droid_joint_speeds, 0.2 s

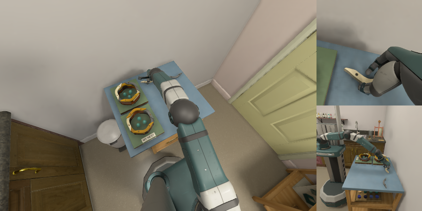R joints -80 70 51 19 23, 171 775 20, -22 12 -97, 47 88 0, 14, tips 15 26 125, 16 67 126, 6 44 74. Torso joints 608. Base. Head 62 63. Camera -30 229 740, 21 40 -89, 88 -47 0

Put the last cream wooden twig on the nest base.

[0.00, 0.05, -0.03, -0.02, 0.00, 0.85, 0.000, 0.000, 0.000, 0.000, 0.000, 0.000, 0.000, 0.000, 0.000, 0.000, 0.000, 0.000, 0.00, 0.00, 0.00]
